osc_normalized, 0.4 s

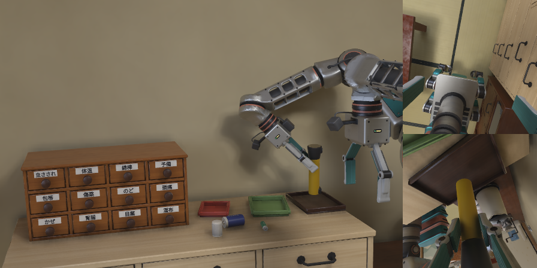R 324 -584 136, -68 18 -71, -35 -93 10, 33. L 417 -43 197, 0 0 -100, 0 -100 0, 144. Camera 1024 1124 570, -20 -96 -18, -98 20 -4

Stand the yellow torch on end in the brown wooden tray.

[-0.011, -0.010, -0.064, 0.070, -0.008, 0.077, 0.68, 0.000, 0.000, 0.000, 0.000, 0.000, 0.000, -1.00]
